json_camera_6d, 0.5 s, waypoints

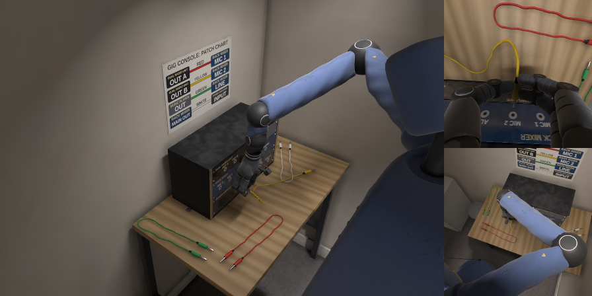R 95 166 1438, -11 76 64, -61 46 -65, 3, tips 0 -16 159, 15 8 160, -15 11 161. Base. Camera 1861, 1 -82 -58
{"arm": {"position": [0.095, 0.166, 1.438], "rotation": [0.787, 0.455, -0.417, -0.609, 0.456, -0.649], "gripper": 0.003, "thumb": [0.000, -0.016, 0.159], "index": [0.015, 0.008, 0.160], "middle": [-0.015, 0.011, 0.161]}, "base": [0.000, 0.000, 0.000]}

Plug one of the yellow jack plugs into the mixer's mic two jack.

{"arm": {"position": [0.089, 0.160, 1.444], "rotation": [0.796, 0.412, -0.443, -0.602, 0.461, -0.652], "gripper": 0.000, "thumb": [0.000, -0.001, 0.150], "index": [0.015, -0.003, 0.154], "middle": [-0.015, -0.003, 0.153]}, "base": [0.000, 0.000, -0.001]}
